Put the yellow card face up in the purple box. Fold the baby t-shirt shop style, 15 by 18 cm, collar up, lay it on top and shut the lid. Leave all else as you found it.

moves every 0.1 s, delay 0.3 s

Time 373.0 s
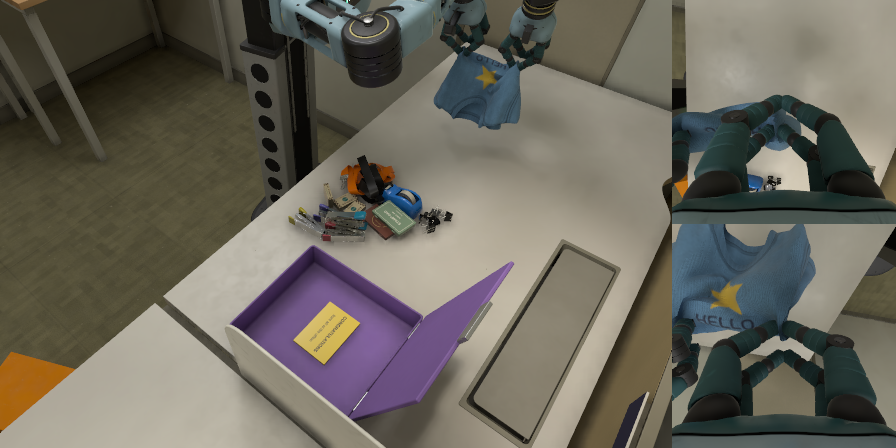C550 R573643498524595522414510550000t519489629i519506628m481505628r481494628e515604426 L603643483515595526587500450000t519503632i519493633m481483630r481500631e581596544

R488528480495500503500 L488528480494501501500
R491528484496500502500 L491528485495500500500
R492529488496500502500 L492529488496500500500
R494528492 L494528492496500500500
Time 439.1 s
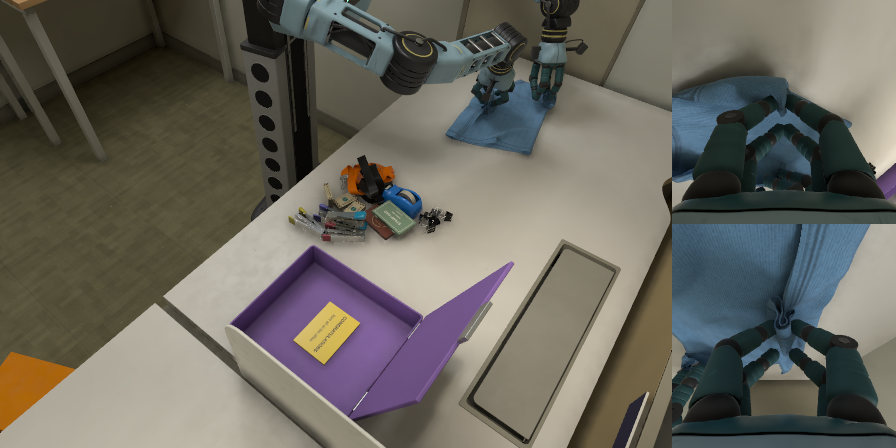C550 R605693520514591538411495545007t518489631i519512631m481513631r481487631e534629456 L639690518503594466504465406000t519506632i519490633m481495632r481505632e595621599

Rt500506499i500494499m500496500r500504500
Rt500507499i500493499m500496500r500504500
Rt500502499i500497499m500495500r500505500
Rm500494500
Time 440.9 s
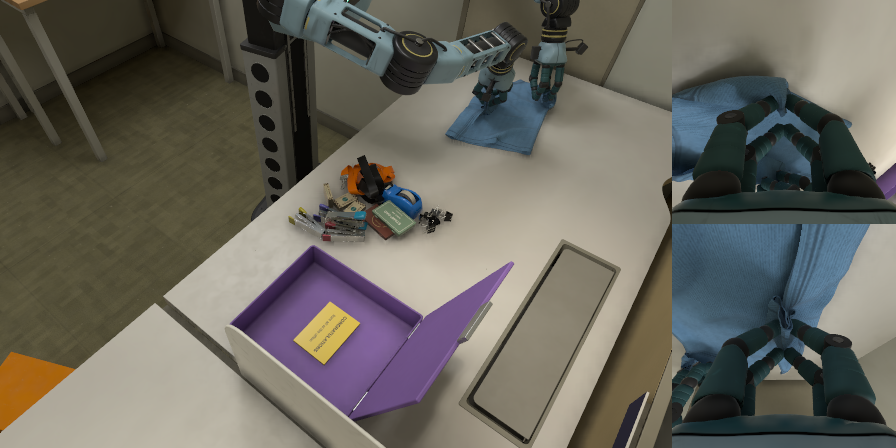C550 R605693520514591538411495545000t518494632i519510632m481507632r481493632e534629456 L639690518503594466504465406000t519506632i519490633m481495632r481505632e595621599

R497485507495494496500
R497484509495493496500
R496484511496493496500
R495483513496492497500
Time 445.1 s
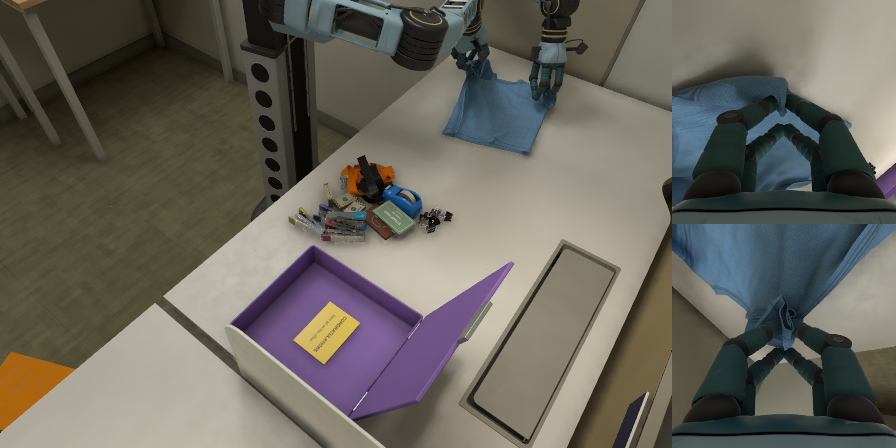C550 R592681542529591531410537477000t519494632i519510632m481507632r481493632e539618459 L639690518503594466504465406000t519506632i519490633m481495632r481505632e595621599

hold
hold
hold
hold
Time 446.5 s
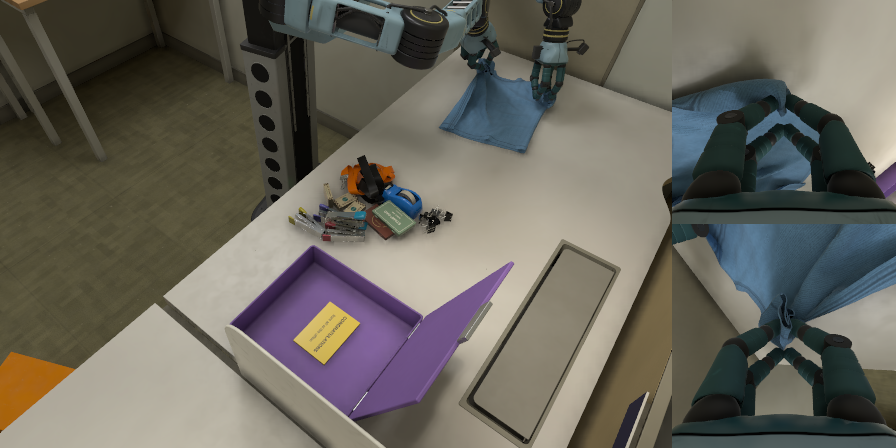C550 R601679542535587534417546468000t519494632i519510632m481507632r481493632e539618461 L640690519501594466505466406000t519506632i519490633m481495632r481505632e595621598

R516522494 L502499502500500501500
R510519495 L502499502500500502500
R507517496 L501499502
R504512497
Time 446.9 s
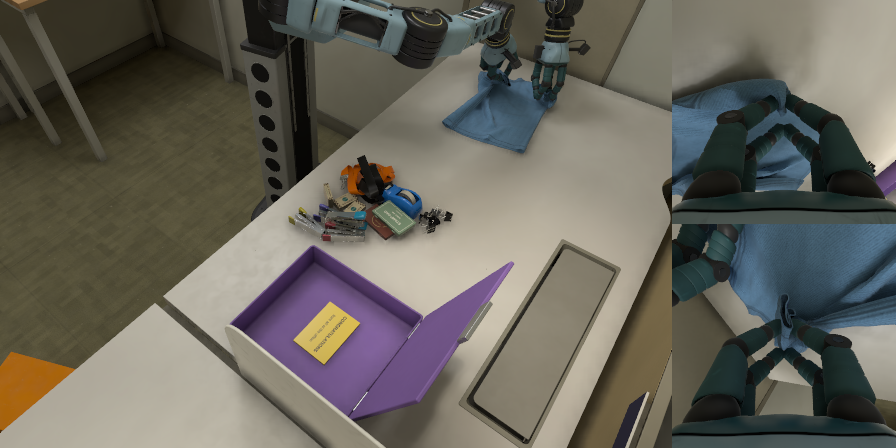C550 R615687539535587534417546468000t519494632i519510632m481507632r481493632e540623469 L641691520500594466505466406000t519506632i519490633m481495632r481505632e595621598

Ri500474486
hold
hold
hold
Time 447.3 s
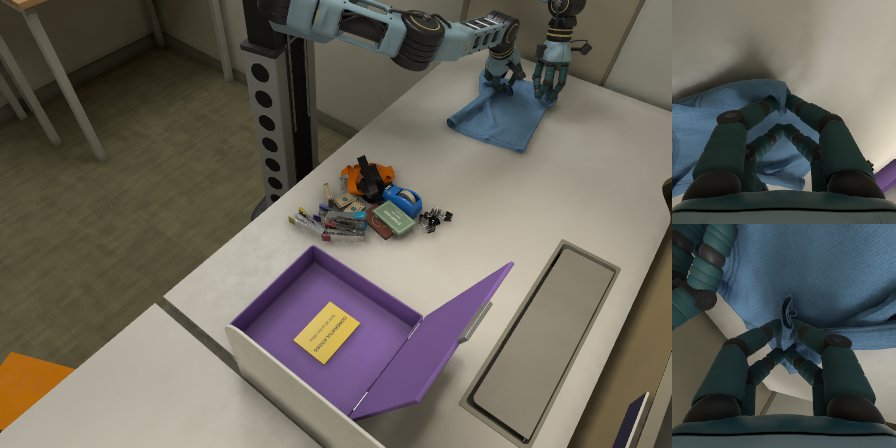C550 R618693538535587534417546468000t519494632i519510632m481507632r481493632e540626472 L641691520498594466505466406000t519506632i519490633m481495632r481505632e595621597

hold
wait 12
R487489499499500502500
R474480500499500503500
R462477501
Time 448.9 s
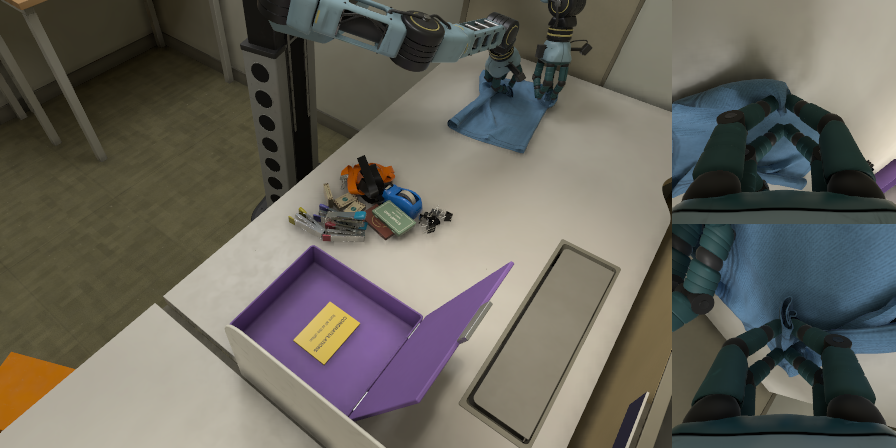C550 R618693538536587534417546468000t519494632i519510632m481507632r481493632e540627473 L641691520498594466505466406000t519506632i519490633m481495632r481505632e595621597

R457481503
R460490504
R470497504
R492505499
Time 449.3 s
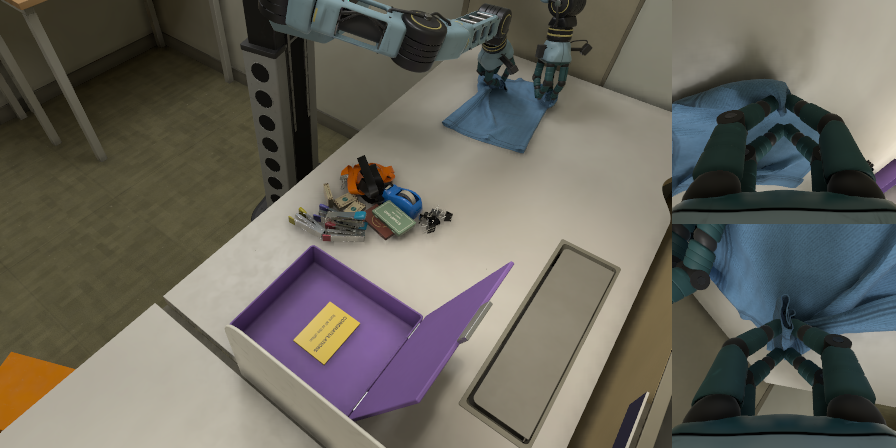C550 R610688538534588533416545468000t519494632i519510632m481507632r481493632e540623467 L641691520498594466505466406000t519506632i519490633m481495632r481505632e595621597

R512510494 L499500500
R519513493500500501500
R517512493
R512511495
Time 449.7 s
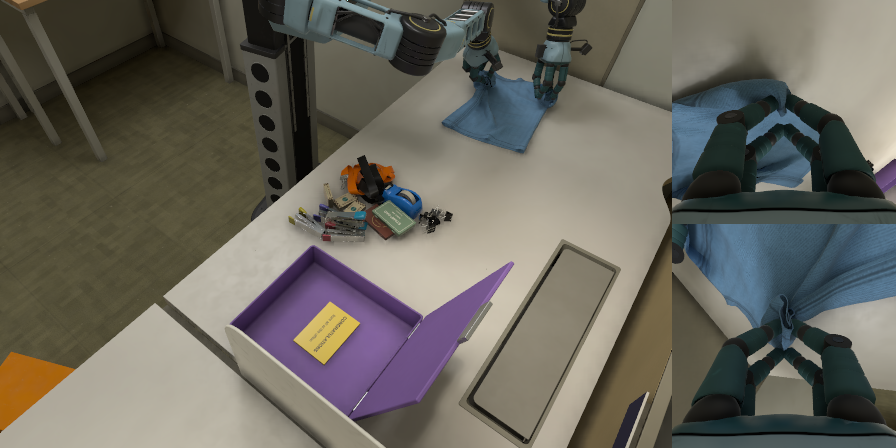C550 R602687538534588533416544468000t519494632i519510632m481507632r481493632e538621461 L641691520498594466505466406000t519506632i519490633m481495632r481505632e595621597

R510510495
R506508497
hold
L499499500
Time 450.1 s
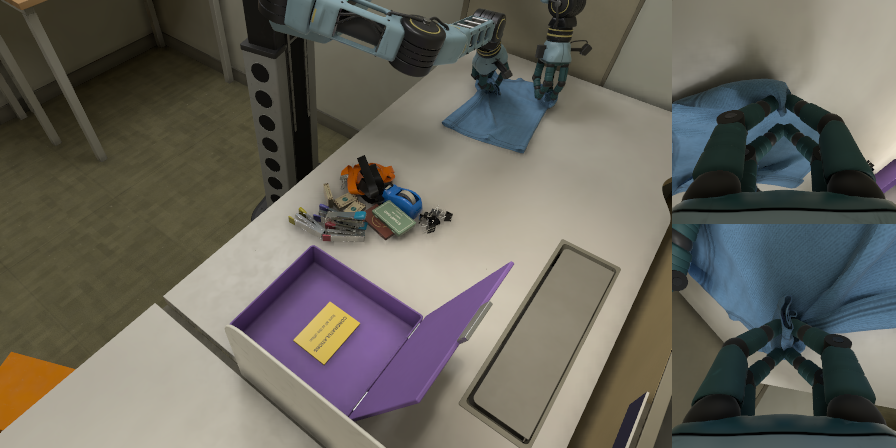C550 R609692536533588533416543468000t519494632i519510632m481507632r481493632e539624464 L641691520498594466505466406000t519506632i519490633m481495632r481505632e595622597

hold
hold
hold
hold
hold
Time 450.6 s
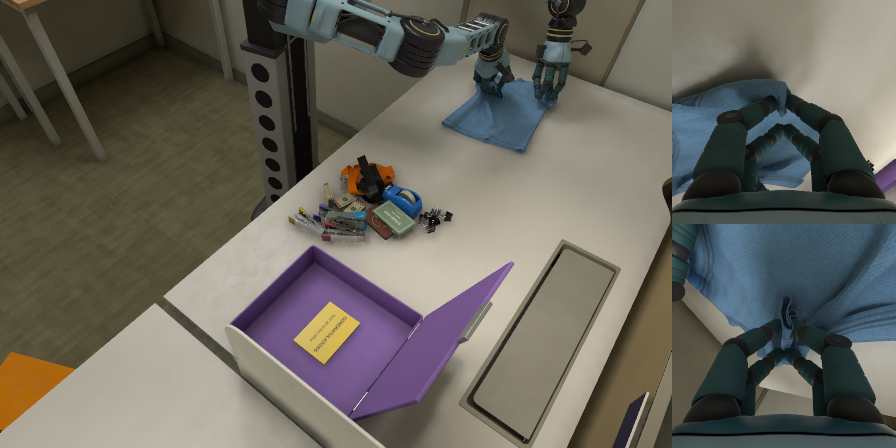C550 R610693536533588533416543468000t519494632i519510632m481507632r481493631e539625465 L642691520498594466505466406000t519506632i519490633m481495632r481505632e595621597

hold
Rr500522487
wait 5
Rt500514492i500478488m500482489r500518489
Rt500501497i500493495m500497496r500503496
Rt500487500i500508499m500513500r500487500
Rt500484500i500513500m500517501r500482501
Rt500484500i500516500m500515501
Rt500493500i500509500m500509500
hold
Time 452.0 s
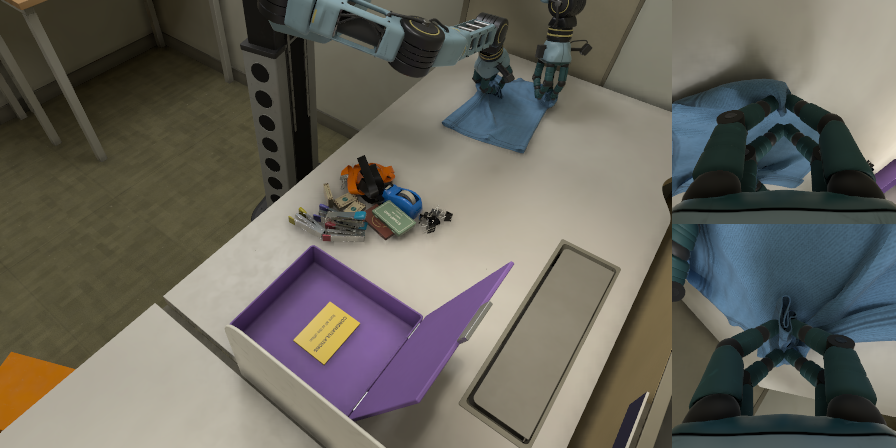C550 R610693536533588533416543468009t519487631i519512631m481510630r481490630e539625465 L642691520498594466505466406000t519506632i519490633m481495632r481505632e595621597

Rr500499500
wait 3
R496486496
R493474492500501500500
R490469488500505502500
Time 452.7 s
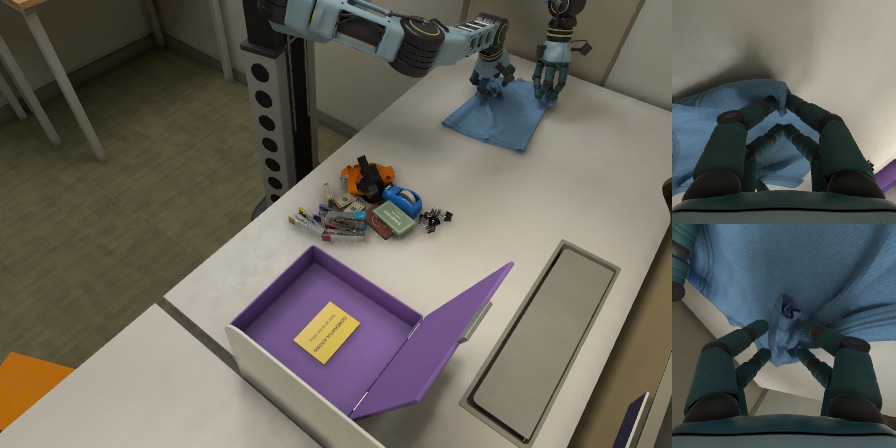C550 R610693536533588533416543468031t519476631i519524631m481523631r481477631e539625465 L642691520498594466505466406000t519506632i519490633m481495632r481505632e595621597

R487473486500511504500
R486476486500515505500
R486479487499515506500
R490485490499511504500
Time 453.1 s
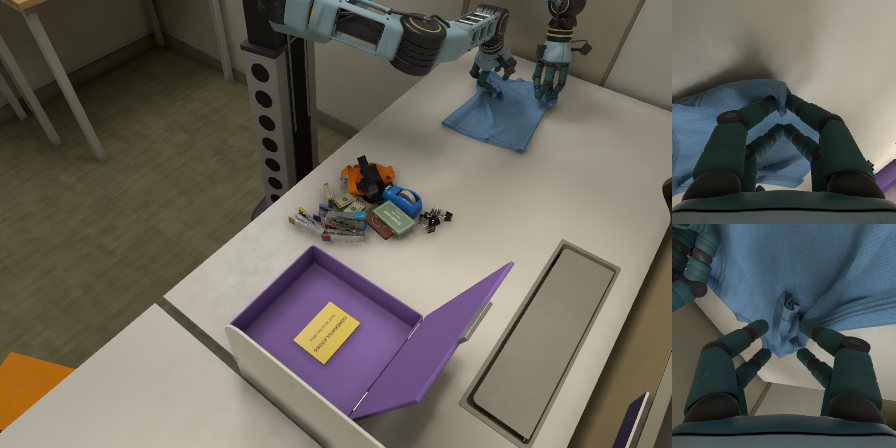C550 R608686533533589532415543471031t519476631i519524631m481523631r481477631e538622461 L642691520498594466505466406000t519506632i519490633m481495632r481505632e595621597

R494492495
R497497498500502501500
hold
hold
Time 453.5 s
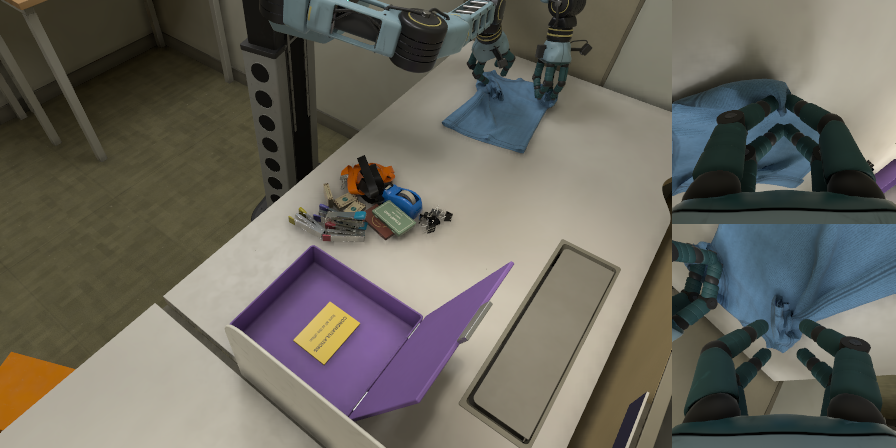C550 R604680529533591526409538484031t519476631i519524631m481523631r481477631e538617457 L641691520498594466505466406000t519506632i519490633m481495632r481505632e595622597

R502502488499505502500t500504500i500495500m500496500r500504500e501497500
R506505477498509505500t500504499i500494499m500494499r500507498
R509507469497512506500t500504500i500496500m500497500r500503500
R509507467497512507500t500505499i500493498m500493498r500508498
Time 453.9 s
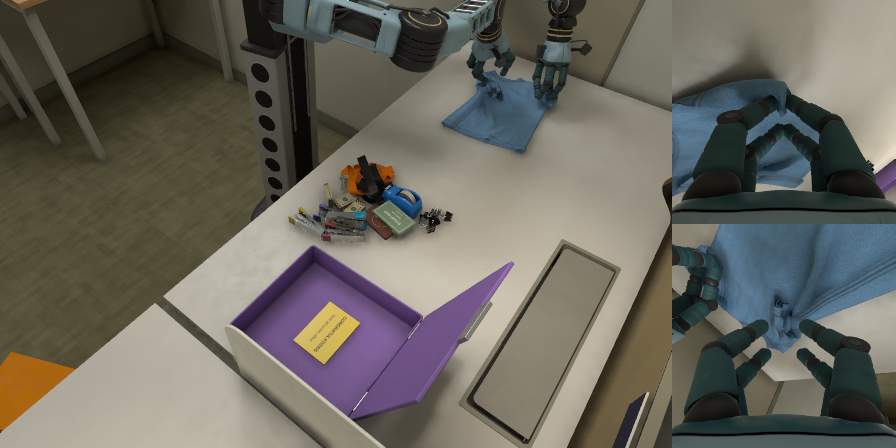C550 R604679529533591526408537485031t519477631i519524631m481523631r481477631e538617456 L642691520498594466505466406000t519506632i519490633m481495632r481505632e595621597

R509507466496513507500t500499500i500500501m500500501r500499500
R509507466496513507500t500499501i500501501m500501501
R509507466496513506500t500499501r500497501
R509507466496513506500
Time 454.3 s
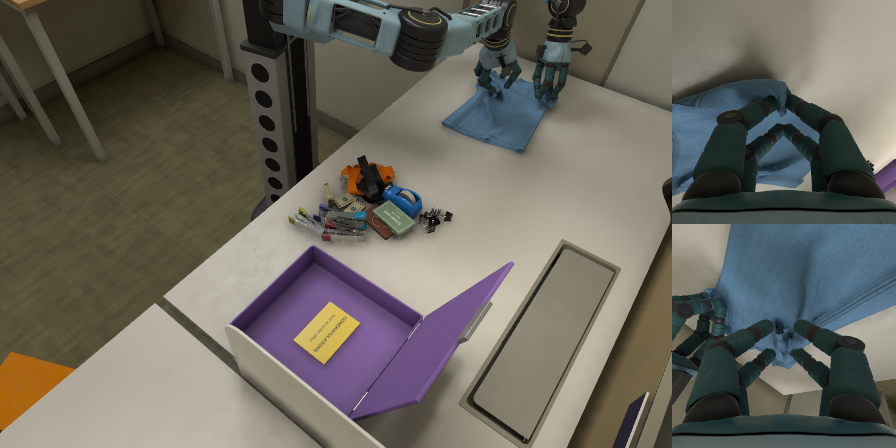C550 R607682519529594519405530497018t519482631i519517630m481517630r481484630e537616455 L642691520498594466505466406000t519506632i519490633m481495632r481505632e595622597

R509507466496513506500
R509507466496513507500
R509507466496513507500
R510506466496513506500
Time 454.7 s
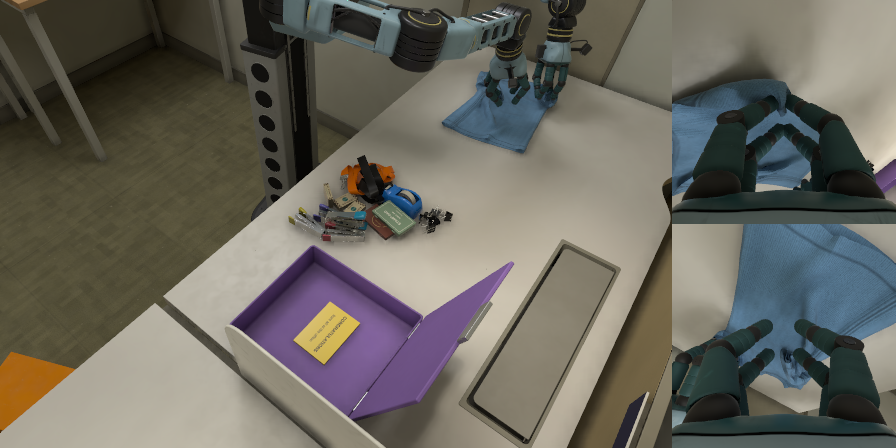C550 R611685507523597511403522510021t519481631i519519631m481518631r481481631e537616455 L642691520498594466505466406000t519506632i519490633m481495632r481505632e595622597

R510506466496513506500
R509507466496513506500
R509507466496513506500
R509507468496513506500
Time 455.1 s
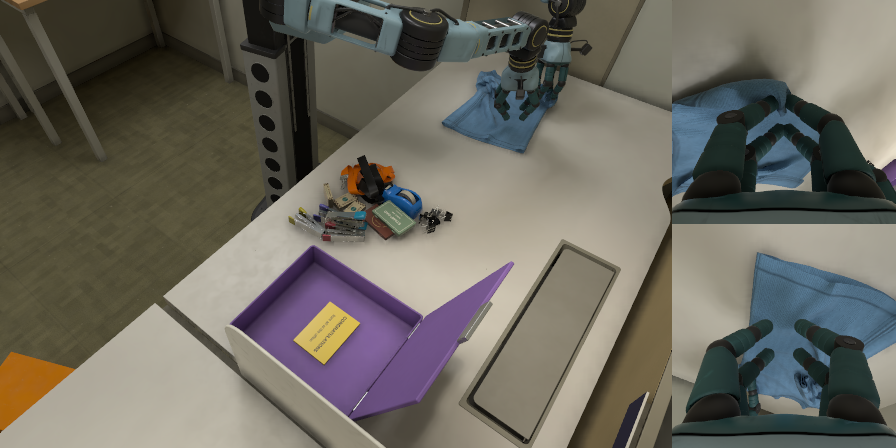C550 R614687495516599504404515525021t519481631i519519631m481519631r481481631e538617458 L642691520498594466505466406000t519506632i519490633m481495632r481505632e595622597

R505504477
hold
hold
hold
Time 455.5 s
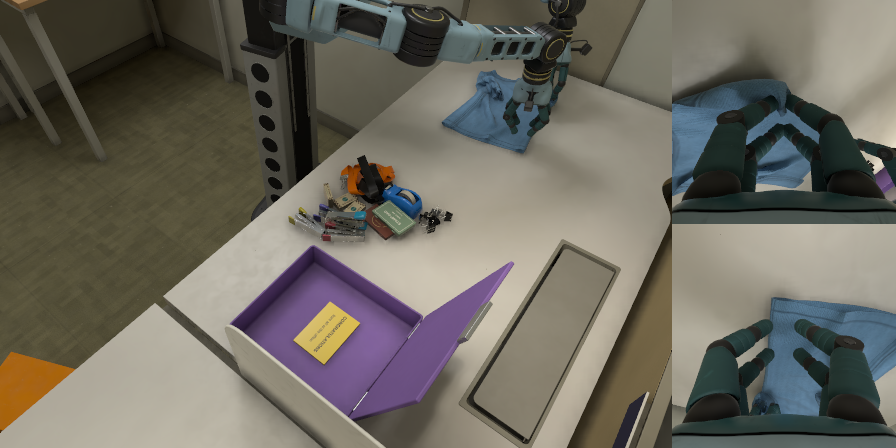C550 R618690483509600498408509538021t519481631i519519631m481519631r481481631e540618464 L642691520498594466505466406000t519506632i519490633m481495632r481505632e595622597

R499499500500500500500
hold
hold
hold
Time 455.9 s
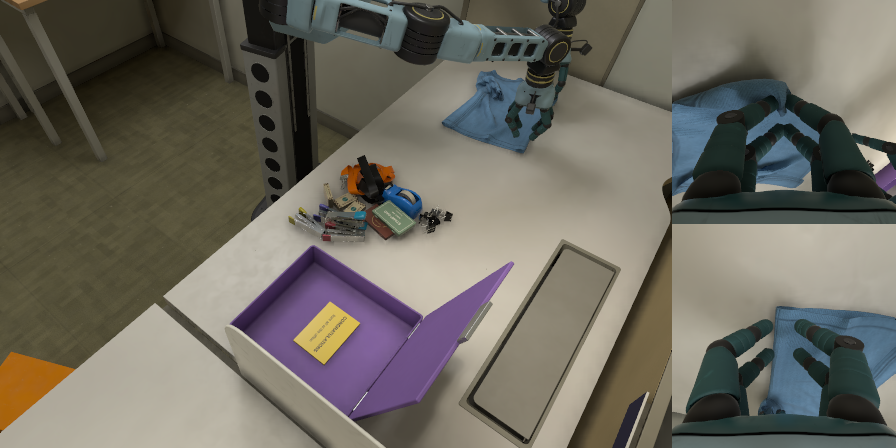C550 R618690482508600496409509540021t519481631i519519631m481519631r481481631e540619466 L641691520498594466505466406000t519506632i519490633m481495632r481505632e595622597

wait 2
R497499499
hold
R497499499
hold
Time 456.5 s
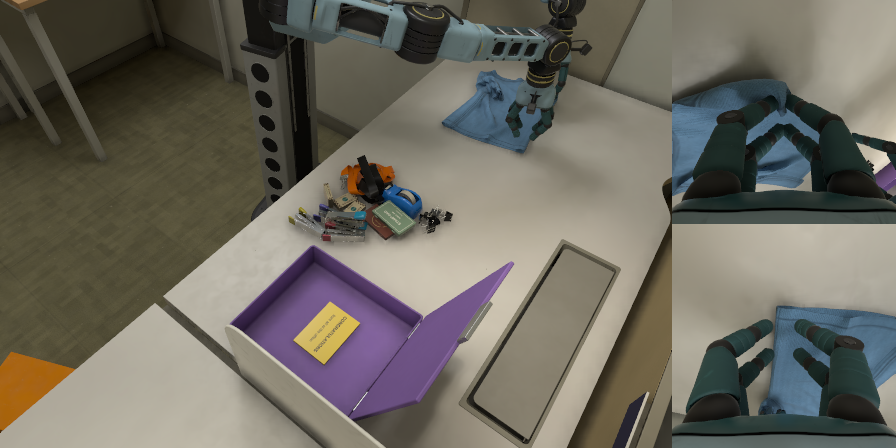C550 R618690482508600497409508540021t519481631i519519631m481519631r481481631e541619467 L642691520498594466505466406000t519506632i519490633m481495632r481505632e595622597

R497499500
hold
hold
hold
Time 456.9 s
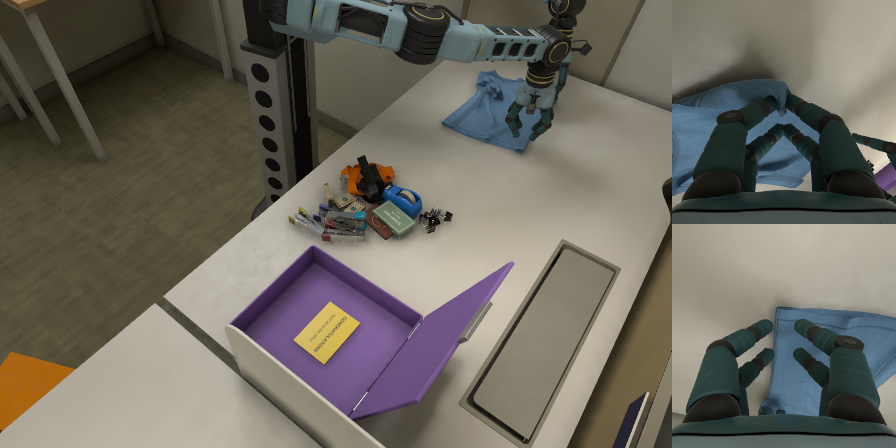C550 R618690482508600497409508540021t519481631i519519631m481519631r481481631e541619466 L642691520498594466505466406000t519506632i519490633m481495632r481505632e595622597

R499505500501503499500t500501500i500499500m500499500r500501500
R499511500502506498500
R500516501503508497500
R500516501503508497500
R499511501502506497500
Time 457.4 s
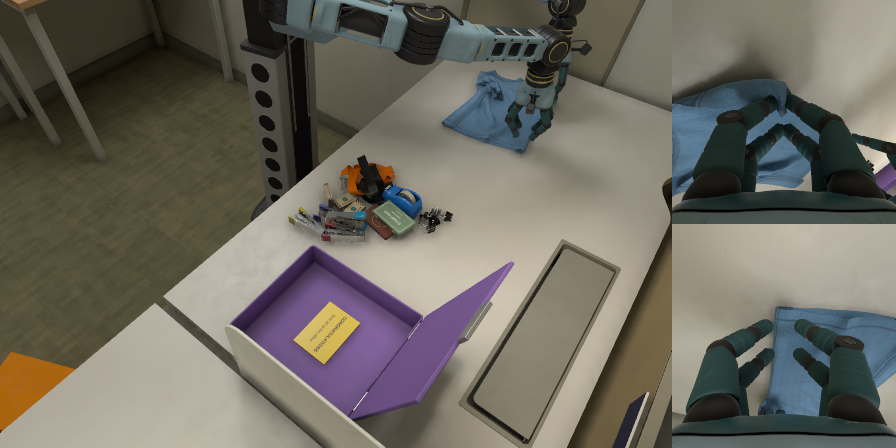C550 R618691482508600497409508541021t519481631i519519631m481518631r481481631e540619466 L642691520498594466505466406000t519506632i519490633m481495632r481505632e595622597

hold
hold
R498500500
hold
